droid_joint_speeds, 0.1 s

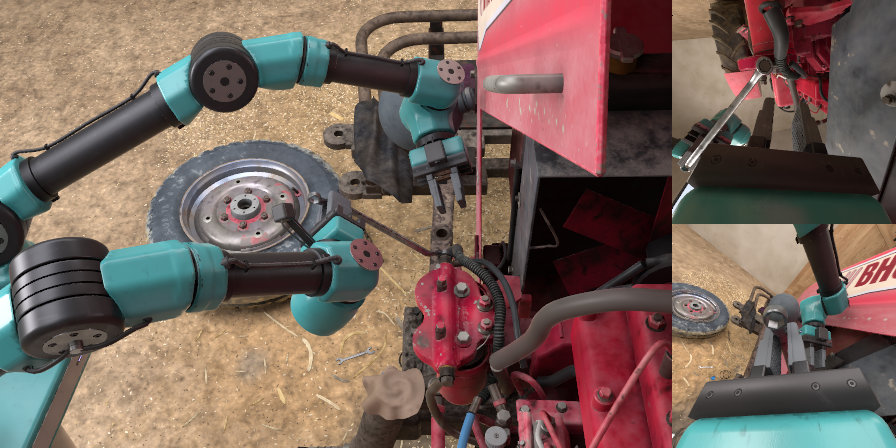R joints -25 57 75 83 62 7, 609 252 1052, -11 99 -6, 65 12 75, 12. L joints 20 56 48 53 80 -126, 780 370 956, 29 -90 -33, 94 20 29, 25. Camera 836 -598 1972, -18 65 -74, 98 17 -9

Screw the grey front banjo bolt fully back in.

[0.02, -0.01, 0.03, 0.00, 0.01, -0.03, 1.00, 0.00, 0.00, 0.00, 0.00, 0.00, 0.00, 0.73]
